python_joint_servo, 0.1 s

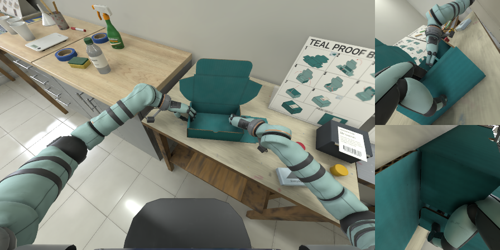R joints 13 45 -20 122 38 -46 -38, 506 -216 27, 83 -21 -52, 25 97 0, 0, tips 11 29 90, 16 40 90, 5 39 54. L joints 52 32 -43 85 117 -68 -38, 487 -3 29, -1 -37 -93, 4 93 -37, 5, tips 13 -35 101, 17 -52 104, 4 -54 104. Torso joints 230. Base. Head 0 48. Camera 139 1 503, 56 0 -83, 0 -100 0
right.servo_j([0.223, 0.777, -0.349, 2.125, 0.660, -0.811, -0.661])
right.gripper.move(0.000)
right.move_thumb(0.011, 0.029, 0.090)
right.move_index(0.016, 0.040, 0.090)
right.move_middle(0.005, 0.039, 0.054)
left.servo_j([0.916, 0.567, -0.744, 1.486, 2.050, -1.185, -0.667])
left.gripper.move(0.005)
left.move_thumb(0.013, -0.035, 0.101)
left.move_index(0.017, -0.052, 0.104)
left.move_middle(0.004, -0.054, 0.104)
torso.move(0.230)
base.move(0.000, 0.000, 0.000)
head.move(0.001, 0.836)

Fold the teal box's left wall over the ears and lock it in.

right.servo_j([0.206, 0.760, -0.353, 2.098, 0.615, -0.752, -0.697])
right.move_thumb(0.017, 0.046, 0.081)
right.move_index(0.019, 0.028, 0.081)
left.servo_j([0.907, 0.550, -0.746, 1.455, 2.049, -1.186, -0.694])
left.gripper.move(0.000)
left.move_thumb(0.015, -0.047, 0.096)
left.move_index(0.017, -0.041, 0.100)
left.move_middle(0.004, -0.050, 0.103)
torso.move(0.229)
head.move(0.002, 0.836)
